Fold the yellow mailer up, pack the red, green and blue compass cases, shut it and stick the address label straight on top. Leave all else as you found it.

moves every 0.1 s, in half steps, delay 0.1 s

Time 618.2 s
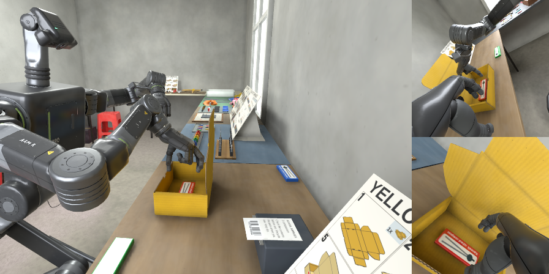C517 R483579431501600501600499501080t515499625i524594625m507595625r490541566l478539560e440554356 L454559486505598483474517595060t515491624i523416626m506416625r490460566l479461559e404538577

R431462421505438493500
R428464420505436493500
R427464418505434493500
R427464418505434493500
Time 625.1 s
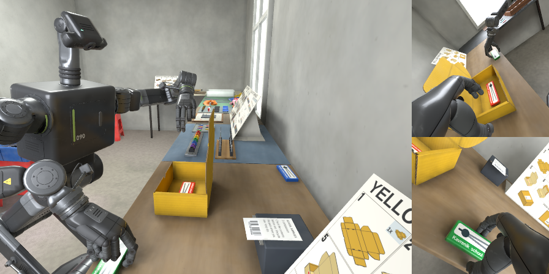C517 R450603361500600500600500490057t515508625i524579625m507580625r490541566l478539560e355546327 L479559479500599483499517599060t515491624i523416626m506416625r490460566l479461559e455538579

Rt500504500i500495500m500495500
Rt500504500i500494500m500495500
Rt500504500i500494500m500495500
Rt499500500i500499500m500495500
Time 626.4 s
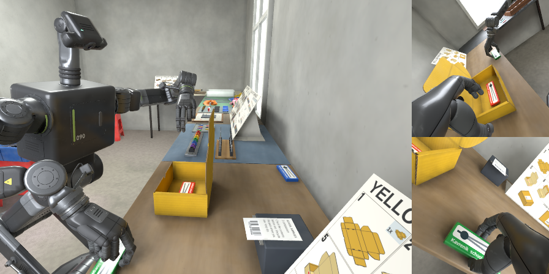C517 R450603361500600500600500490043t515514624i524571626m506571625r490540561l479540555e355546327 L479559479500599483499517599060t515491624i523416626m506416625r490460566l479461559e455538579

R506388506r500501497l500500498
R512390519
R529416541e571522494 L500498500
R549448567r500501498l500501499e618542501
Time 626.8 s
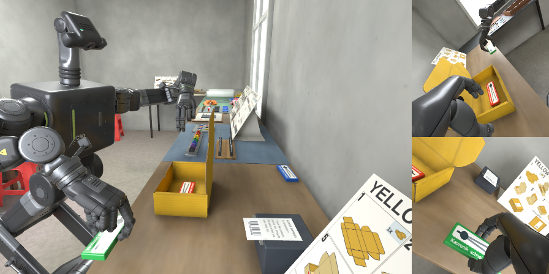C517 R451585362501600500599499490043t515514624i524571626m506571625r490541558l479540552e357544327 L479559479501599483499517599060t515491624i523416626m506416625r490460566l479461559e455538579

R561472590e646550511
R559486607e655546527
R552492615e650536540
R546494616r500501499l500501499e644524555
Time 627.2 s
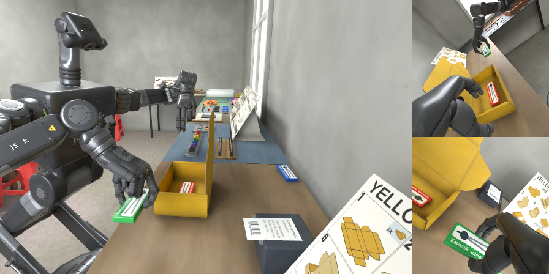C517 R462577380500600501600500490043t515514624i524571626m506571625r490542557l478541551e385554328 L479559478500599483499517599060t515491624i523416626m506416625r490460566l479461559e455539579

R544494617e638516567
R544496617e629510577
R544498617500500500500e617504585
R546500616
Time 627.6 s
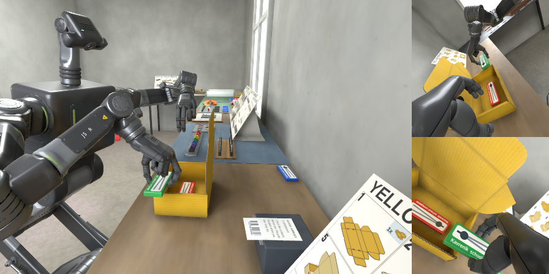C517 R473576404500600500599500490042t515514624i524571626m506571625r490543556l478542550e414557341 L479559478500599483499517599060t515491624i523416626m506416625r490460566l479461559e455538579

R546498613
R546500613
R536500590
R514498544
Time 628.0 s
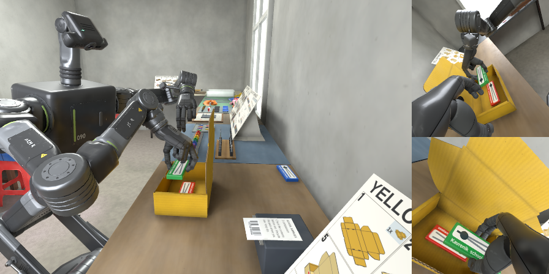C517 R483577429499600500599501490042t515514624i524571626m506571625r490543556l478542550e435557362 L479559479500599483499517599060t515491624i523416626m506416625r490460566l479461559e455538579

hold
hold
R498498496
hold
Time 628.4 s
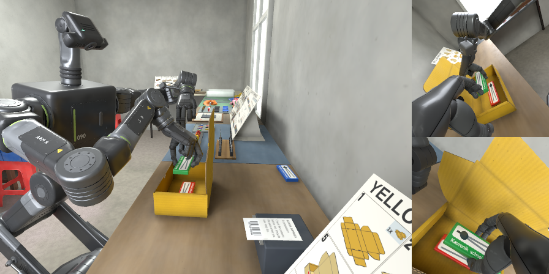C517 R486577435500600500599500490042t515514624i524571626m506571625r490543556l478542550e438557367 L479559478500599483499517599060t515491624i523416626m506416625r490460566l479461559e455538579

R498504501
R499526498
R501552497
R501564497e485530492
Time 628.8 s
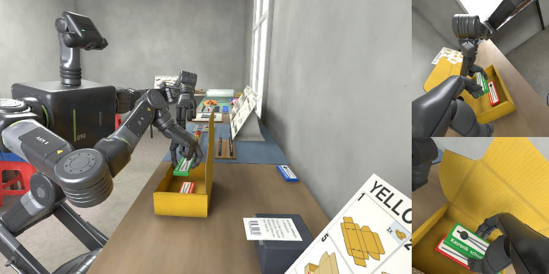C517 R486579435500600500599500490042t515514624i524571626m506571625r490543556l478542550e438559366 L479559479500598483499517598060t515491624i523416626m506416625r490460566l479461559e455538579

R499568498e485530492
R499568498e483532493
R497564499
R497538499
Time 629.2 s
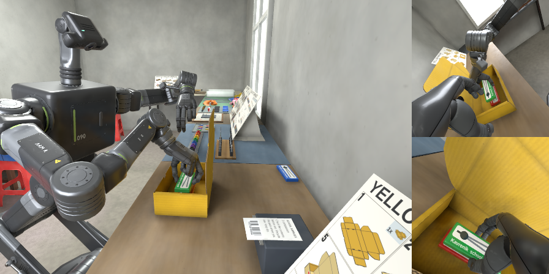C517 R486594435500600500599500490042t515514624i524571626m506571625r490543556l478542550e434566365 L479559479500599483499517599060t515491624i523416626m506416625r490460566l479461559e455539579

hold
hold
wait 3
R496498497
hold
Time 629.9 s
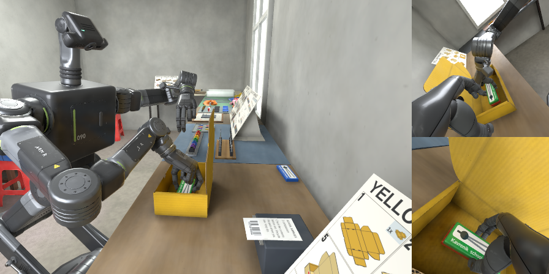C517 R486599435500600500599500490043t515514624i524571626m506571625r490543556l478542550e433568365 L479559479500599483499517599060t515491624i523416626m506416625r490460566l479461559e455538579

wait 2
Rt501513499i499493499m500494499
Rt499500500i500499500m500499500
Rt500499500i500501500m500501500
Rt500499500i500502500m500502500
Rt500499500i500502500m500502500
Rt500498500i500503500m500503500
Rt500494500i500511500m500510500r500500503l501498502
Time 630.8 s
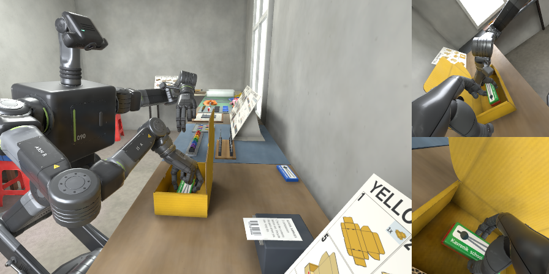C517 R486599434500600500599500490048t515511625i524573626m506574625r490543556l478542550e433568365 L479559479500599483499517599060t515491624i523416626m506416625r490460566l479461559e455538579

Rt500496500r500499504l501498505
Rt501500500i500507499r500498507l500499504
Rt500503500l500499506
Rr499501503
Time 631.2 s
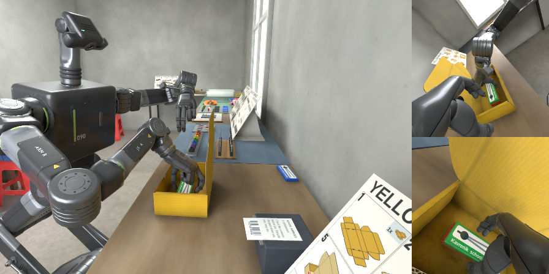C517 R486599434500600500599500490061t515507625i524584626m506583625r490541562l478540555e433568365 L479559479500599483499517599060t515491624i523416626m506416625r490460566l479461559e455538579

Rt500502500r500500502l501500504
Rr500500502
Rl500500501
Ri500499500r500499501
R498470496t500499500i500501500m500501500r500499501 L517504516501490502500t500501500i500499500m500499500
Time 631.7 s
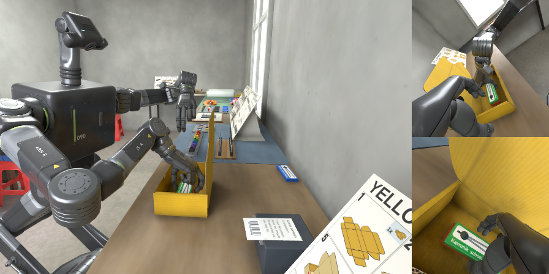C517 R486599434500600500599500490059t515510625i524584625m506583625r490541565l479539559e433568365 L479559479500599483499517599060t515491624i523416626m506416625r490460566l479461559e455538579

R498418496 L554514546504472503500
R489388488501492497500i500501500 L582522570504458503500
R474396468501480497500e492446459 L591524574504454503500
R457416437502466495500 L597526559504452503500
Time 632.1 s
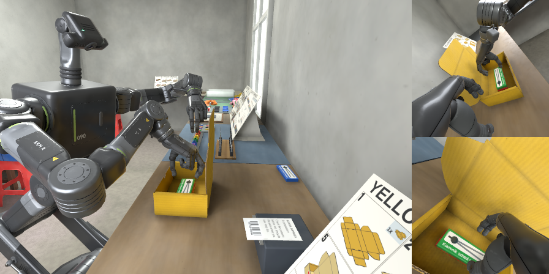C517 R485583433501600501600499494060t515509625i524585625m506584625r490540566l478539560e435562364 L492563489502599485478515596061t515491624i523415626m506415625r490460566l479461559e450538583

R441438409502452492500 L603528536506452503500
R430454394504444491500 L609530513506454503500
R427458392505442493500 L612530493504454503500
R422458396506442490500 L615532482504454503500
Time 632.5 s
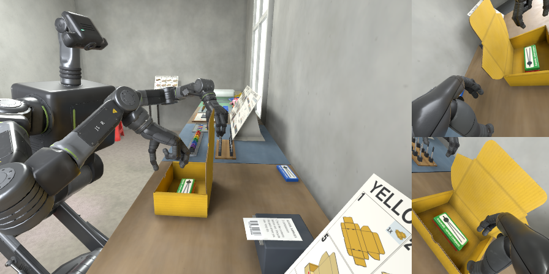C517 R473570414506600503596493528061t515509625i524585625m506584625r490540566l478539560e418556344 L515569496503599489446511584061t515491624i523415626m506415625r490460566l479461559e452539581

R417458404506440490500 L616534475505454502500e571516442
R411460405504440491500 L617534470505452502500
R407460406505440493500 L616530463505452502500
R426468428505452493500 L614532460505452502500
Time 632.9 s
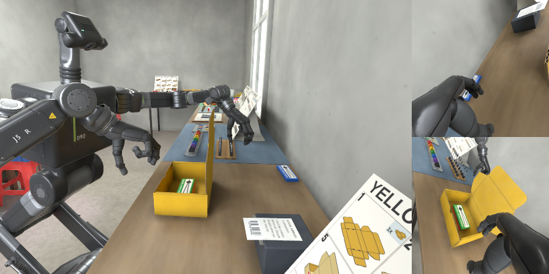C517 R455562394511599510574486565061t515509625i524585625m506584625r490540566l478539560e384552328 L540577491502600493421506561061t515491624i523415626m506415625r490460566l479461559e466543569

R462482463 L614534458505452502500
L616536459505452502500
L618534458505454502500e560500373
L602528462504458500500e547494375
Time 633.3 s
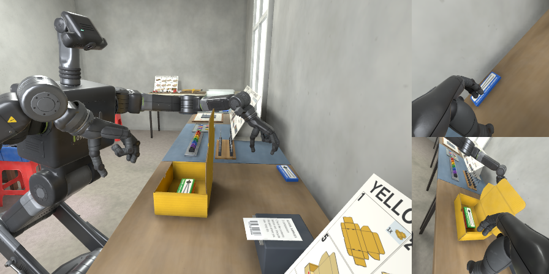C517 R448559387511598513563483576061t515509625i524585625m506584625r490540566l478539560e369548326 L564585483500600497405501531061t515491624i523415626m506415625r490460566l479461559e481547548

L577518470504466498500e532492390
L558514476502474499500
L554512478502478499500
L544512481502482499500
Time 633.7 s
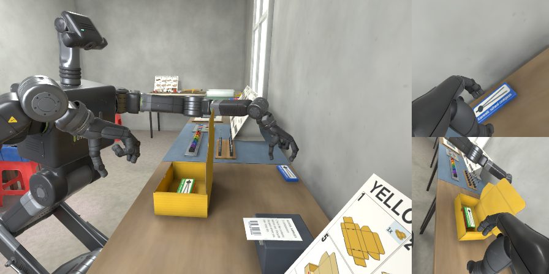C517 R448559387511598513563483576061t515509625i524585625m506584625r490540566l478539560e369548326 L580590477499600499400499509061t515491624i523415626m506415625r490460566l479461559e488545524

L523504488
hold
hold
R497498504
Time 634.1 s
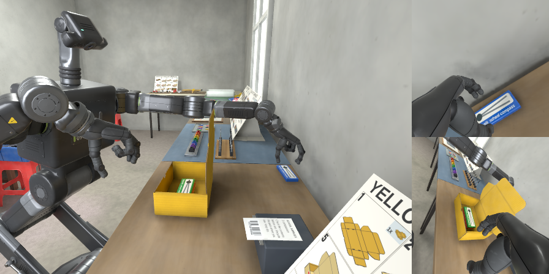C517 R448559387511598513563483576061t515509625i524585625m506584625r490540566l478539560e369548326 L585591475499600500400499503061t515491624i523415626m506415625r490460566l479461559e489544511

hold
hold
R499500503
R498498505
hold
